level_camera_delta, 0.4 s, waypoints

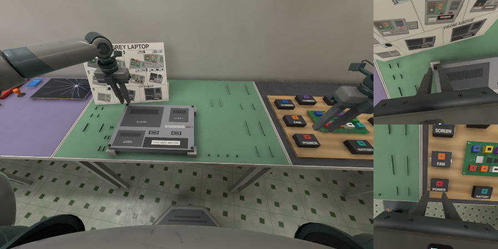R 517 408 309, 0 100 0, 99 0 -12, 40. L -311 461 519, 0 100 0, 100 0 -4, 22. Base. Camera 545, 0 78 62, 100 0 0

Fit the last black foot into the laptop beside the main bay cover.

R500500500500499500500 L456457475500500500538 B500500500
